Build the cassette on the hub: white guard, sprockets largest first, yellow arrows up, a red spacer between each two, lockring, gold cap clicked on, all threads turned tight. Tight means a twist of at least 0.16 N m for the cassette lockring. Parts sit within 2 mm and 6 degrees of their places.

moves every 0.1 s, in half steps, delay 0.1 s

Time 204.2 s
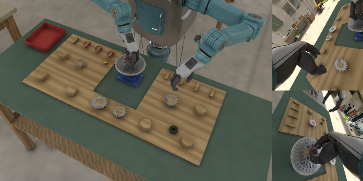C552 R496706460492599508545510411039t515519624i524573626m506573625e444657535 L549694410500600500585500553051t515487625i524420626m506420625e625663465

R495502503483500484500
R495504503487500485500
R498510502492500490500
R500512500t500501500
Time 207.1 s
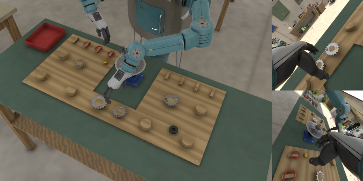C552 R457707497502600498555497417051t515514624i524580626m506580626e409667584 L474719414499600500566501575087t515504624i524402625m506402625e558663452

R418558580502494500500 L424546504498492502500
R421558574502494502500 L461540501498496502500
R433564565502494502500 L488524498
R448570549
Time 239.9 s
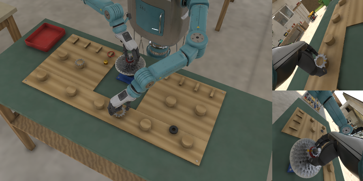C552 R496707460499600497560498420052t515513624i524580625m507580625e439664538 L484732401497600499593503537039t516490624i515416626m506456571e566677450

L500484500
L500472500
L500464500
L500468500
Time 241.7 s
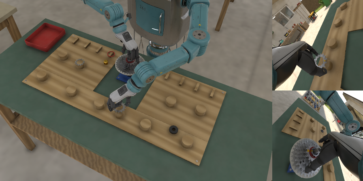C552 R496707460499600497560498420071t515488623i515605624m506544575e439664538 L484724401497600499593503537039t516490624i515416626m506456571e567674450

R500480500t500512501i500492501 L502492511
R497460504500502498500t500515501i500488501 L506478522500502500500e519480496
R488444518500506498500t500512500i500490500 L511460541500506500500
R472442539500508500500t500511500i500493499 L513444561500510500500
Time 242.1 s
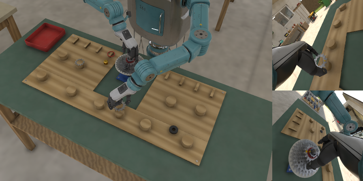C552 R496703460499600497560498420055t515500625i515596627m506544574e439662538 L485722403497600499593503537039t516490624i515416626m506456571e569672449

R450464570502508500500t500506500i500492499 L514432574502512500500
R435494594502508498500t500506500i500489500e421494583 L517426581502512500500
R430530601502510498500t500504500i500495500e419512594 L516426585502512500500
R433560597502510498500t500504500i500496500e429530596 L518428587500512500500
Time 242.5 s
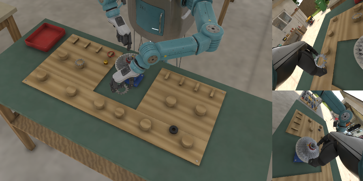C552 R486695474500600497555498416039t515510624i515584625m506544574e427658550 L488708418497600499596504529039t516490624i515416626m506456571e580665449

R441588582502510498500t500501500i500498500m500500499e442548589 L521440594502514500500
R452606570504508499500m500499500e459554574 L522452600502514500500
R462614558504508499500t500501500i500498500e472558562 L523472604502514498500e529478506
R469610545t500502500i500497500m500500499e482556552 L521486604502512498500
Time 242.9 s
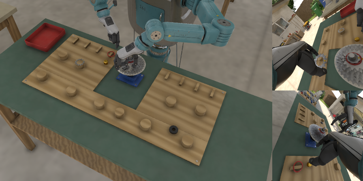C552 R473715493501600498548498412034t515513625i515580625m506543574e413670572 L492695441496600499598504519039t516490624i515416626m506456571e590658450

R483586527500504500500t500501500i499500500m500501500e492544531 L519506591502510500500
R494558511500502500500i500501500m500500501 L515524572502508500500
R500530502m500500501 L508542542
L503550519
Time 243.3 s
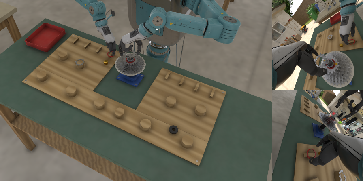C552 R470731498501600499546499411033t515514625i515579625m506544574e412677576 L496697458496600500599504513039t516490624i515416626m506456571e594659451

L500544508500502500500
L502532502500502500500
L502518500
L500506500
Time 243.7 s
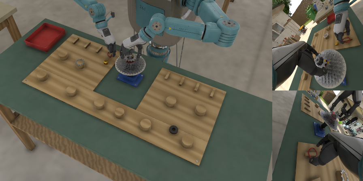C552 R469732498501600499546499411033t515514625i515580626m506544574e412677576 L496706460496600500599504512039t516490624i515416626m506456571e594662451

hold
hold
R500504498
R500508500 L498500500
R500514500
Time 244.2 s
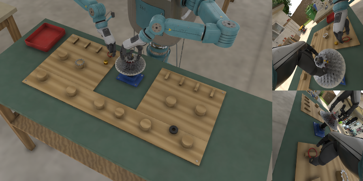C552 R469732498501600499546499411033t515514625i515580626m506544574e412677576 L496706460496600500599504512039t516490624i515416626m506456571e594662451

R500516500
R500514500
R500512500
hold
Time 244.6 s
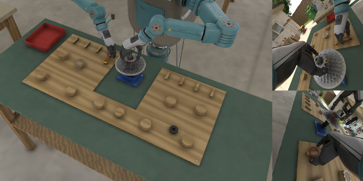C552 R469735498501600499546499411033t515514625i515580626m506544574e412679576 L496706460496600500599504512039t516490624i515416626m506456571e594662451

hold
hold
Rt500506500i500494500
Rt500510500i500489500
Rt500503500i500498500m500500499
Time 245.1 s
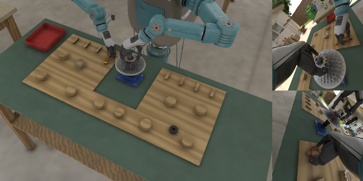C552 R469736498501600499546499411028t515517625i515577626m506544574e412679576 L496706460496600500599504512039t516490624i515416626m506456571e594662451

Ri500499500m501500500
Rt500502499i500496499m500500499
Ri500496499m500500498
hold
Rm500500498
R500494500
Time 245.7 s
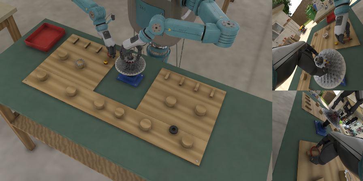C552 R469736498501600499546499411025t515519624i515573625m506544572e412679576 L496706460496600500599504512039t516490624i515416626m506456571e594662451

R500484500m500500499
R500468500
R500452500
R500450500
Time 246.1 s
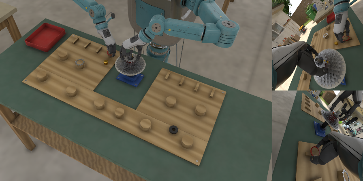C552 R469732498501600499546499411025t515519624i515573625m506544571e412677576 L496706460496600500599504512039t516490624i515416626m506456571e594662451

R500460500
R500476500
hold
hold
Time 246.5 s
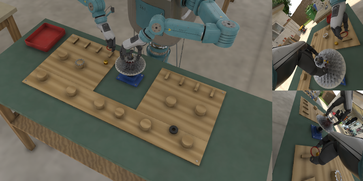C552 R469724498501600499545499411025t515519624i515573625m506544571e412673576 L496706460496600500599504512039t516490624i515416626m506456571e594662451

hold
Lt500499500i500501500
Lt499500500i500501500
Lt500501500i500499500
Lt500502500i500498500
Lt500503500i500497500
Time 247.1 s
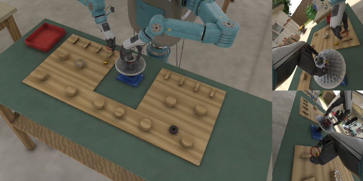C552 R469724498501600499546499411025t515519624i515573625m506544571e412673576 L496706460496600500599504512040t515491624i515416626m506456571e594662451

Lt500503500i500496500
Lt500504500i500496500m500500501
Lm500500502
hold
Lm500500502
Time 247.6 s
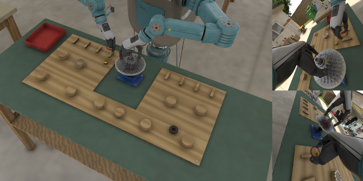C552 R469724498501600499546499411025t515519624i515573625m506544571e412673576 L496706460496600500599504512048t515496624i515411626m506456574e594662451

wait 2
L500490500
L500478500
L500460500
L500448500
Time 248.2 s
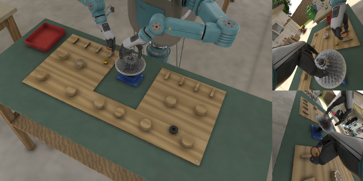C552 R469724498501600499546499411025t515519624i515573625m506544571e412673576 L496704460496600500599504512048t515496624i515411626m506456574e594661451

L500456500
L500470500
L500486500
L500494500
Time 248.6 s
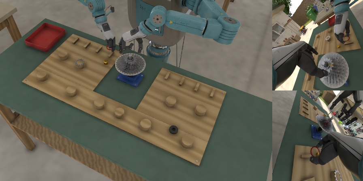C552 R469724498501600499546499411025t515519624i515573625m506544571e412673576 L496694460496600500599504512048t515496624i515411626m506456574e593658451

hold
hold
hold
Lt500502500i501497500m500500504
Lt500507500i504492500m499499520
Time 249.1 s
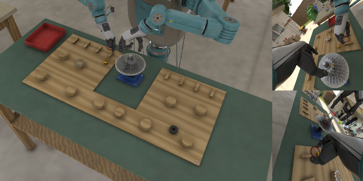C552 R469724498501600499546499411025t515519624i515573625m506544571e412673576 L496694460496600500599504512048t515496624i515410626m506457575e593658451

Lt500512500i506488500m499478542
Lt500513499i506490499m500445544
Lt500509498i505493499m501447528
Li503497499m501462508
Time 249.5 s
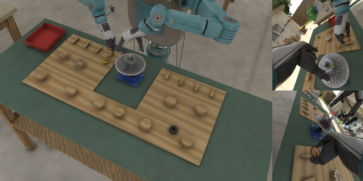C552 R469724498501600499546499411025t515519624i515573625m506544571e412673576 L496694460496600500599504512085t515509624i522398626m505421623e593658451

Lm501482500
hold
hold
R503488494 L509500483500496500500t500492501i500501500m500502499
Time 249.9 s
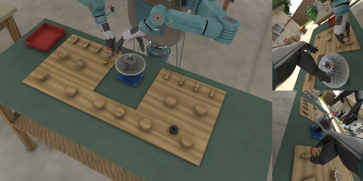C552 R469724498501600499546499411025t515519624i515573625m506544571e412673576 L496694460496600500599504512096t515512623i524397625m506394626e593658451

R511474486 L521500463500490500500t500487502i500507500m500508500
R522454470e511468463 L539500434502480500500t500484501i500510500m500512500e541502510
R529434457 L554504409502472500500t500486500i500508499m500512500e550502514
R534418448 L565512394500468498500t500488500i500509499m500512500
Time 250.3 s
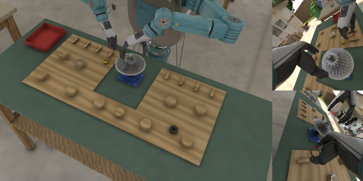C552 R473714492501600499546499411025t515519624i515573625m506544571e414667569 L504694447496600500597504525074t515495624i523408626m506406625e601658453

R540414442 L568520391500466498500t500494500i500511500m500512500
R547422436 L565534392500466498500t500497500i501500500m500503500
R550432428 L563544394500466498500t500495500i500499500
R556452419 L563552396498466498500t500499500i500502500m500502500
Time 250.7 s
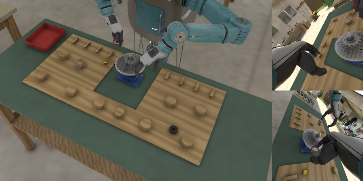C552 R483697479501600499546499411025t515519624i515573625m506544571e423658554 L518701424497600500588502548060t515488624i524412626m506413625e609663456

R559472414e572480422 L563554396498466498500t500498500m500505500
R556496421e568492434 L562554398500466498500i500505500
R545518437e554506449 L562554398500466498500t500501500i501500500m500501500e500508500
R526540460498500500500e532520470 L560554397498466498500t500498500i500501500m500501500
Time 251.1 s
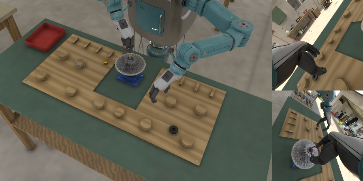C552 R495695462501600500546500411025t515519624i515573625m506544571e438656540 L532713402499600501573500569054t515487624i524417626m506418625e611666456

R512552480 L558552399498466498500t500499500i500502500m500502500
R503546493 L551562414500470498500t500498500i500501500m500501500
R500534498 L539568432498476500500t500498500i500502500m500502500
R500518500 L520562461t500499500i500501500m500501500
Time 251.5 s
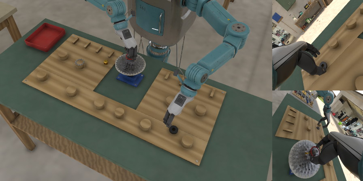C552 R496704460501600499546499411025t515519624i515573625m506544571e439661538 L542724385500600501558499582052t515486624i524418626m506419625e608668455

R500506502 L507546485498496500500t500501500i500502500
L498524498i500501500
hold
L498502502
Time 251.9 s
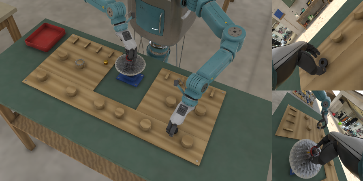C552 R496705460501600499546499411025t515519624i515573625m506544571e439662538 L544732381500600500555500584051t515486624i524420626m506420625e606672454

hold
Rt499502500 L500500500
Rt500501500i500499500
Rt500499500i500501500
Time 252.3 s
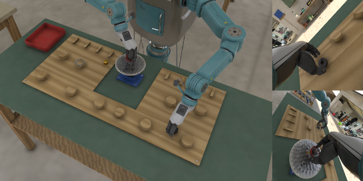C552 R496705460501600499546499411025t514519624i515573625m506544571e439662538 L544732381500600500555500584051t515486624i524420626m506420625e606672454

Ri500502500
Rt500498500i500502500
Rt500497500i500503500
Rt500496500i500504500m500500501
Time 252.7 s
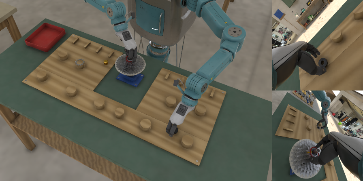C552 R496705460501600499546499411028t514517624i515576625m506544571e439662538 L544732381500600500555500584051t515486624i524420626m506420625e606672454

Rm500500502
Rt501498500m500500503
hold
Ri500501500
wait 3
R500482500500504500500t500495500i500506500
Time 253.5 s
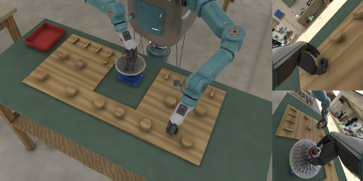C552 R496705460501600499546499411033t515514624i515580625m506544574e439662538 L544732381500600500555500584051t515486624i524420626m506420625e606672454

R496462501500510500500t500494500
R477448506500518500500
R448448515500524500500
R414468524500526500500e452474548
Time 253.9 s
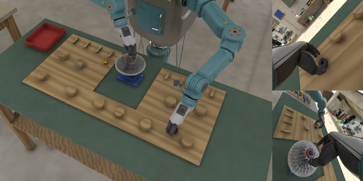C552 R494699460501600499539499408041t515509624i515585625m506544574e438658539 L544732381500600500555500584051t515486624i524420626m506420625e606672454

R388494532500528500500e440490560
R378518534500530500500e436506567
R379538534500532500500e443518566
R386554533500530500500e449526566
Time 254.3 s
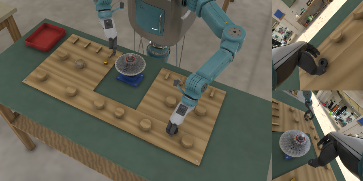C552 R469697467501600498516498401042t515508624i515585625m506544574e423657555 L544732381500600500555500584051t515486624i524420626m506420625e606672454

R390568532500530500500
R393576528500530500500
R397578529500530502500
R403576528500528502500
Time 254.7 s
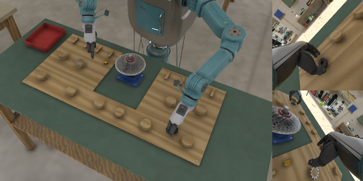C552 R448710473501600498496498400042t515508624i515585625m506544574e417663564 L544732381500600500555500584051t515486624i524420626m506420625e606672454

R414574526500524500500e483532537
R442564515500516500500e492524521
R472548507500508502500
R493524503
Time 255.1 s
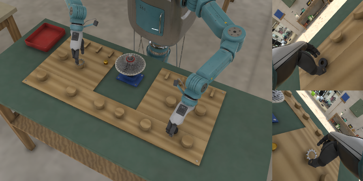C552 R430726478500600497478497402042t515508624i515585625m506544574e413671572 L544732381500600500555500584051t515486624i524420626m506420625e606672454

R500508502
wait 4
R500500498
hold
hold
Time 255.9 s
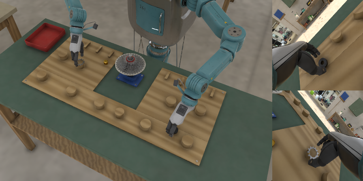C552 R430728478499600497478497403042t515508624i515585625m506544574e413671572 L544732381500600500555500584051t515486624i524420626m506420625e606672454

R502500500
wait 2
R500506500
R500514500
R500518500
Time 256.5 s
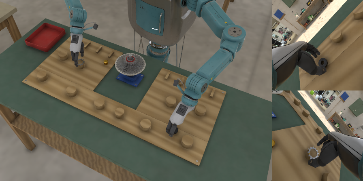C552 R430729478499600497478497403042t515508624i515585625m506544574e413672572 L544732381500600500555500584051t515486624i524420626m506420625e606672454

R498516500
R498512500
hold
R500500500
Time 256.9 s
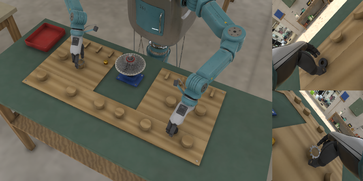C552 R430732478499600497478497402042t515508624i515585625m506544574e413673572 L544732381500600500555500584051t515486624i524420626m506420625e606672454

Rt500505500i500496500
Rt500507500i500494500
R500500500
Rt500504500i500495500
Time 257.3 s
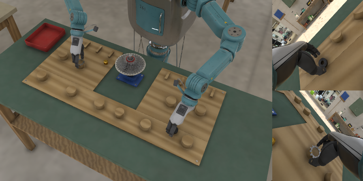C552 R430732478499600497478497403034t515513624i515581625m506544574e413673572 L544732381500600500555500584051t515486624i524420626m506420625e606672454

Rt500499500i500499500
Rt500501500i500498500m500500499
Ri500497500m500500498
Rt500503500m500500497
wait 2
R500498500
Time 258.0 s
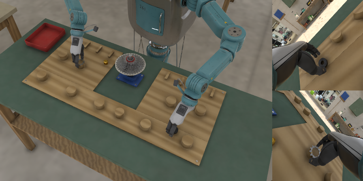C552 R430732478499600497478497403033t515513624i515579625m506544571e413673572 L544732381500600500555500584051t515486624i524420626m506420625e606672454

R500492500
R500484500
R500474500
R500466500
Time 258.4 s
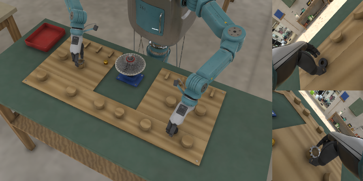C552 R430730478499600497478497403033t515513624i515579625m506544571e413673572 L544732381500600500555500584051t515486624i524420626m506420625e606672454

R500468500
R500478500
R500490500
hold
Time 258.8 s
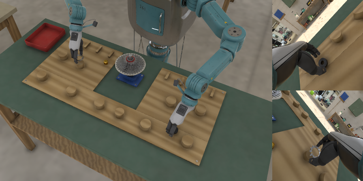C552 R430724478499600497478497403033t515513624i515579625m506544571e413670573 L544732381500600500555500584051t515486624i524420626m506420625e606672454

hold
R511492496500498500500
R524482492500496500500
R543468488502490500500
R560456483502486500500e512472472
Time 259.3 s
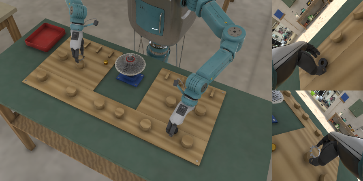C552 R433721477499600497480497402033t515513624i515579625m506544571e413668570 L544732381500600500555500584051t515486624i524420626m506420625e606672454

R575446480500482500500e517464463
R582442477500480500500
R586438476500480500500
R586438476500480500500
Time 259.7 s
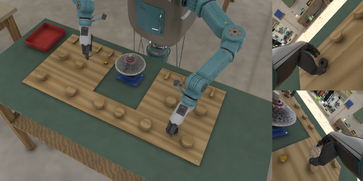C552 R447711473499600498492498400033t515513624i515579625m506544571e416663564 L544732381500600500555500584051t515486624i524420626m506420625e606672454

R586442476500478500500
R588444476500480500500
R592454475500480500500e542470453
R597466472500478500500e549476448
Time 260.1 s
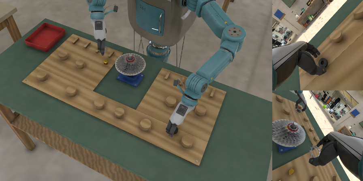C552 R469697468499600498509498400033t515513624i515579625m506544571e426655551 L544732381500600500555500584051t515486624i524420626m506420625e606672454

R601478470498478500500e553484447
R599492472498480500500
R584508477500484500500
R562524483500488498500
